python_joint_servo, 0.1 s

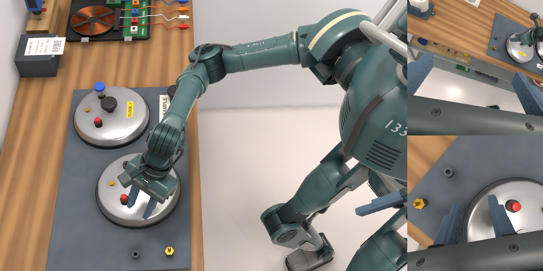R joints 70 31 -66 87 -123 82 18, 598 -142 102, 40 9 -91, 50 -86 14, 36. L joints 17 105 36 126 -60 74 35, 346 261 435, 66 -34 -67, -32 -93 17, 110. Torso joints 329. Base. Camera 710 434 1123, -26 -55 -80, -90 43 0
right.servo_j([1.218, 0.543, -1.150, 1.512, -2.146, 1.440, 0.311])
right.gripper.move(0.036)
left.servo_j([0.289, 1.835, 0.622, 2.195, -1.049, 1.293, 0.610])
left.gripper.move(0.110)
torso.move(0.329)
base.move(0.000, 0.000, 0.000)

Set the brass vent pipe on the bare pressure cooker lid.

right.servo_j([1.312, 0.381, -1.217, 1.323, -1.996, 1.576, -0.023])
left.servo_j([0.289, 1.834, 0.622, 2.195, -1.049, 1.294, 0.609])
